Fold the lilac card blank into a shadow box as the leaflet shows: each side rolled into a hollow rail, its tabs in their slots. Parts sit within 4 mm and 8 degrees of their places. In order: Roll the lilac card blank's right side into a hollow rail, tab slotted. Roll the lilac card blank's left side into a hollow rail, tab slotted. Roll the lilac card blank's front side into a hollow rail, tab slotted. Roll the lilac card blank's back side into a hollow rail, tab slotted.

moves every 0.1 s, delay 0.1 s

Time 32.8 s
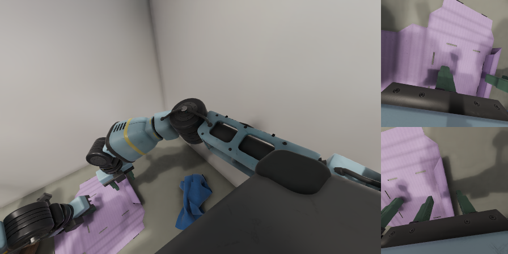C541 R430639313500600500575500567056e502555316 L405646292502591541574471560000e374553213

R498504503
hold
hold
R499501502500498500492e499497499 L500513502
R499500502500488501500e501496501 L500504502
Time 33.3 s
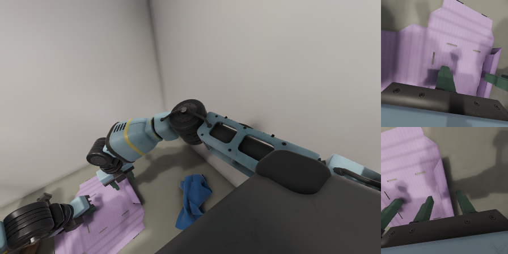C541 R430640314500600500574500567050e501555315 L405646292502591541574471561000e374553213

R498498501500476502486 L500492501499500500518
R498497498500466502500 L497480496493500500500e499488498
R498496494500460502488 L495473489485500499535e500482499
R497499490500457503500 L490481477481500498500
R495502487500455503488 L485492471481501499519
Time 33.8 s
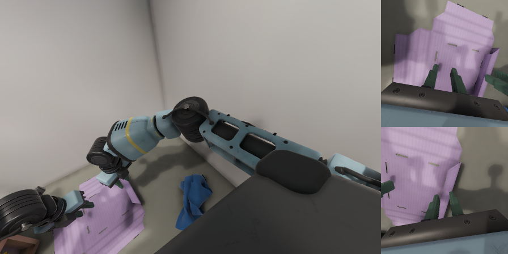C541 R429638312495600499520502598024e503555317 L403637287503597524574482565037e374546212

R494507485500454503500e498506498 L486504474483501499500
R493507485500455503494e496505496 L491507483486500499500
R495509487501458503500 L496506491491500499500
R497512491501464503495 L499503497
R499515495500474502500
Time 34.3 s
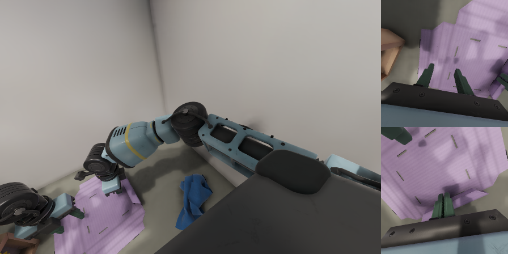C541 R426642304492600494444500583000e503559315 L399639279504600504575494566050e374545213

R500515498500485500500
R500515500500494500500
R500515500
R500514499500500500500
R501512500
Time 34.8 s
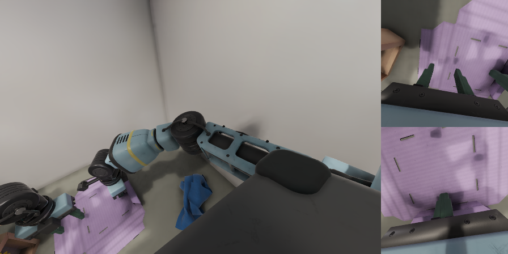C541 R426648304492599493433499575000e501564314 L398639279504600504575494566050e374546213

R505513504
R510513508e507503507
R518513515e513501512
R525513522e518501516
R529514525e521502516
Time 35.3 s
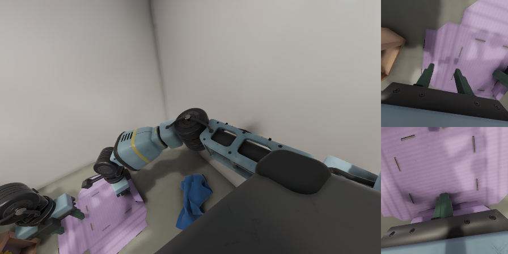C541 R431648308491599493433499574000e506562318 L399639279504600504575494566050e374546214

R527514524e520502514
R523514520
R517514514
R511516509
R505519504
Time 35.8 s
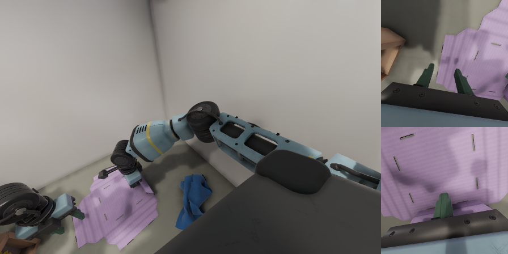C541 R437648315490599493433499574000e513561323 L399639279504600504575494566050e374546214

hold
hold
R505519503
hold
hold
hold
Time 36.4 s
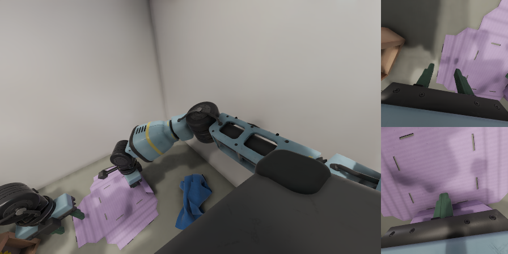C541 R437648315491599493433499574000e512561323 L399639279504600504575494566050e374546214

L498501503
L498501504
hold
hold
hold
R502518502 L500511502500499500500
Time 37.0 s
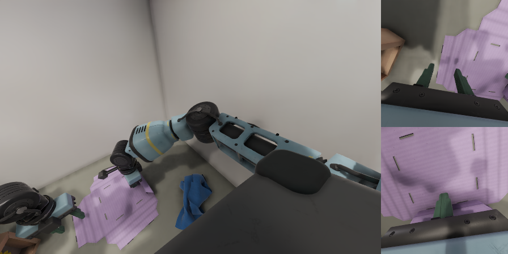C541 R437648315491599493433499574000e512561323 L398639279504600504575494566050e374546214

R499517501 L502521502
L501523502
R499517501 L500518502
L502511504
L505504508
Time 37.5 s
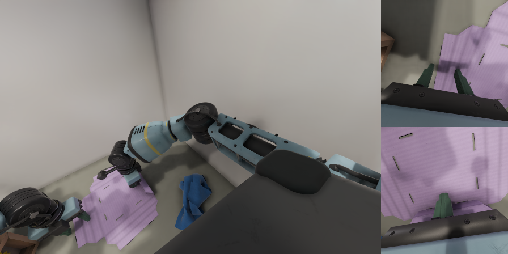C541 R437648315493600494433500574000e511562322 L399648280504600503574495567050e375551217

L508503510500500500500
L508503510e505499512
L506503508
hold
hold
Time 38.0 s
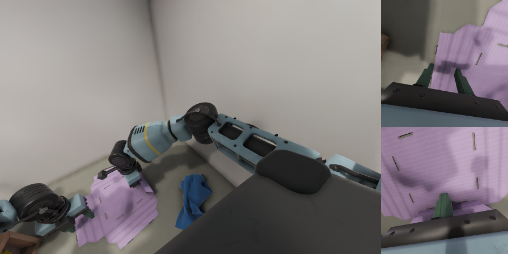C541 R437648315493600494433500574000e511562323 L401648282502600502574497567050e376550221

L504497506
L502493505
L499495502
L496501499
L496506499
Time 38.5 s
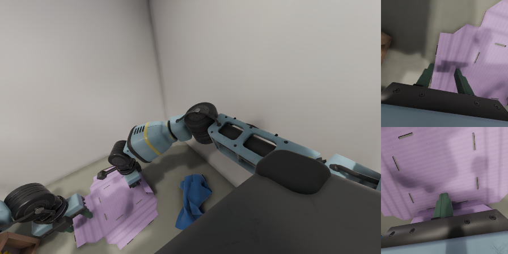C541 R437648315493600494433500574000e510561322 L401646281503600503574495567050e375549219

L498508501
L501505505
L504501507
L503498506
L503494506
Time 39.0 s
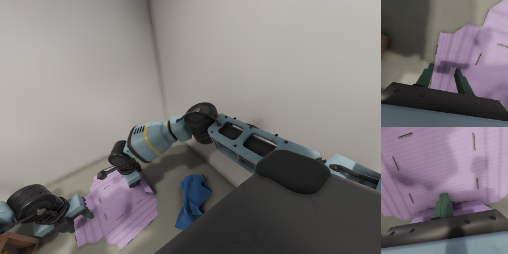C541 R437648315493600494433500574000e511561322 L401647281503600503574496567051e376550220

L504492506498500503500
L505493507495500506500
L506496508493500507500
L507498509493500507500
L508500510495501505500
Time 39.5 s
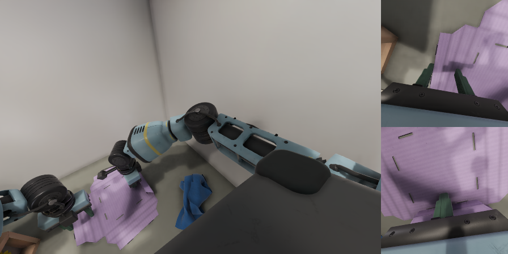C541 R437648315493600494433500574000e511561322 L402644282491599492573512567051e380547228

L509501511497501502500
L507502509500500499500
L506503508503500497500
L505503508506500494500
L505503508507500491500
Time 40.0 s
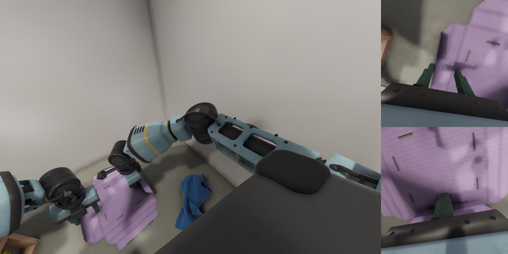C541 R437648315493600494433500574000e510561322 L406644286492599494573510567050e382548231

L505504507508500490500
L505505507508500492500
L504507506505501495500e498503496
L502507504
L497502500500500499500
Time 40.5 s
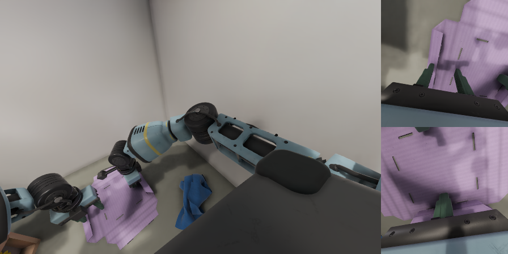C541 R437648315493600494433500574000e510562322 L409646288503600504574495567050e379550227

L491497494
L486497490
L485502490
L490508494
L496513499
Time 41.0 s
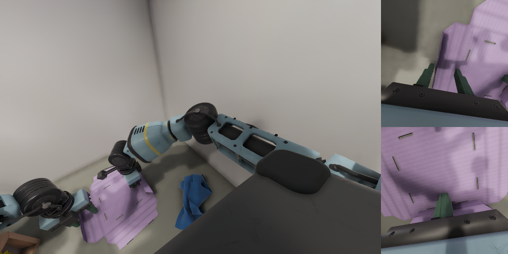C541 R437648315493600494433500574000e510562322 L404645284504600504574495567050e377550221

L503510506
L508505510
L506502508
hold
hold
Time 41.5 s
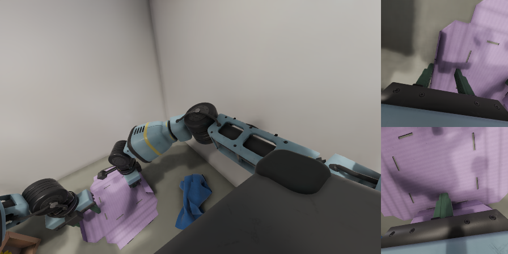C541 R437648315493600494433500575000e511562322 L406648285503600503574496567051e378551224

L503501505
L503499505500500500500
L503494505498500502500
L504491506498500502500
L506492508499501500500
L508494510501501498500
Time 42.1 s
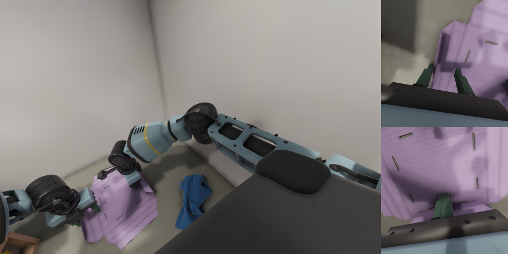C541 R437648315493600494433500574000e510562322 L406645286499600500574501568051e379549227

L510496512503500496500
L512499514504500495500
L513502515504501495500
L510505512504501496500
L507508509505500495500
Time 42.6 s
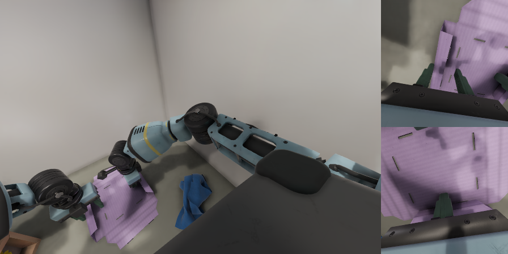C541 R436648315493600494433500574000e510562322 L410642290503600503574496567050e380549228

L505509506504500494500
L503509504503500496500
L499509501
L494508497
L490509492498500501500e498499497
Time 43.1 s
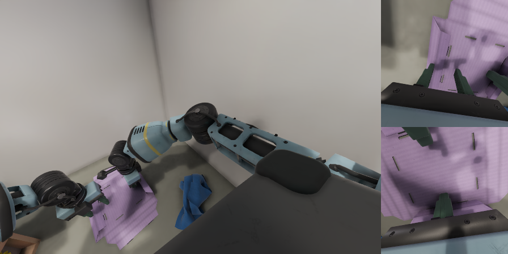C541 R436648315493600494433500574000e510562322 L412644292508599508573489567049e379552226

L488509491496500503500
L490508493495500504500
L494508498496500504500
L498506502498500503500
L502504504500500500500
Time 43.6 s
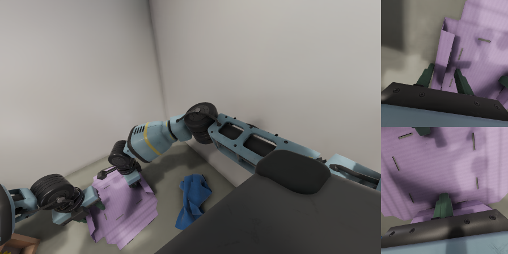C541 R437648315493600494433500574000e511561322 L409647288502600502574497567050e380551228

L503500505502500497500
L503495505504500495500
L504489506507500492500
L506485508509500490500
L509487511508500491497
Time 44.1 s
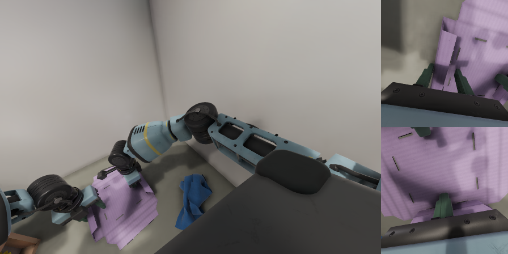C541 R437648315493600494433500575000e511561322 L410644289509599509573487567051e377551222

L512491513506501493500
L507498508502501498500
L494507496496500504500
L486515490492500508500
L490521493491500509500
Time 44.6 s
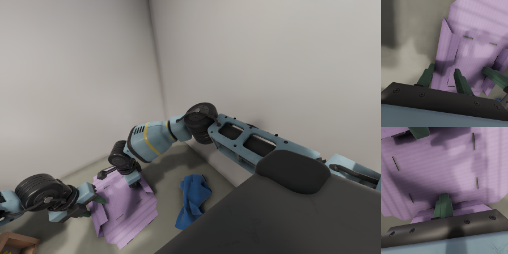C541 R437648315493600494433500574000e510561322 L410642289510599510573486567048e377550223

L497517500494500506500
L503506506499500501503e505500509
L505495507504500495500e498497496
L504489506508500491500
L503488505509500490500
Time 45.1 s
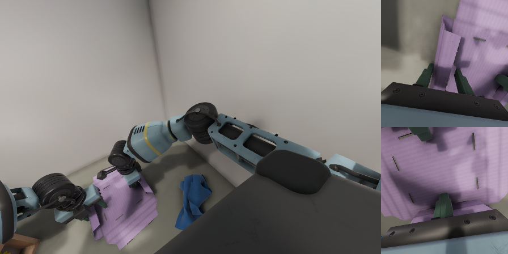C541 R437648315493600494433500574000e510562322 L411645290508599507573489567051e378551224

L503490506507500492500
L504494507504500495497
L505498508
L503501506501500498494
L500502502502500497500
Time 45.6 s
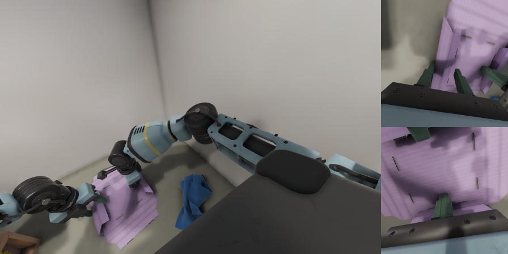C541 R437648315493600494433500575000e510562322 L413641292517597516572476566043e376552221

L497504500500500500492
L496507499494500506500
L497508500491500510496
L497508500490500511500
L497507500491500509497
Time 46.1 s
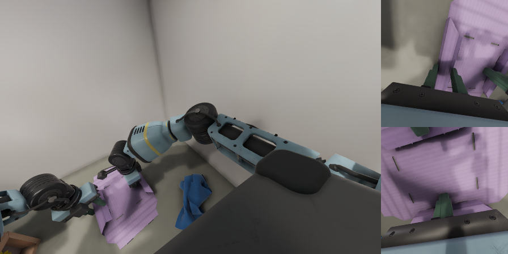C541 R436648315493600494433500575000e510562322 L412643291509599509573487567031e379550227

L497505501493500507500
L499504502495500505497
L500504503497500503500
L501504504498501501495
L501505504
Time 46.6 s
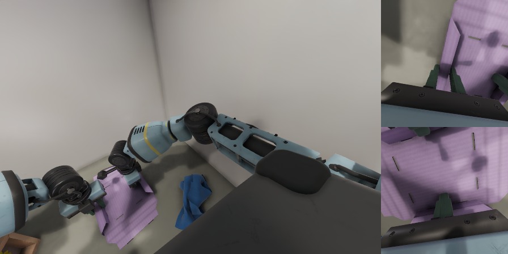C541 R437648315493600494433500575000e510562322 L412644291498600499574502568024e383550233

L502507505
L502508505
L501509504501500499500
L500510503502500498500
L499511502502500497500
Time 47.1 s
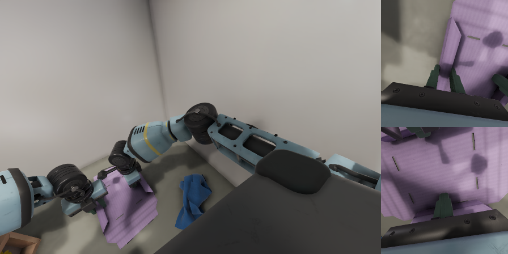C541 R436648315493600494433499575000e510562322 L412644292497600498574503567025e383550234

L498511501
L498511502
L498512501e500503501
L497513500
L497514500
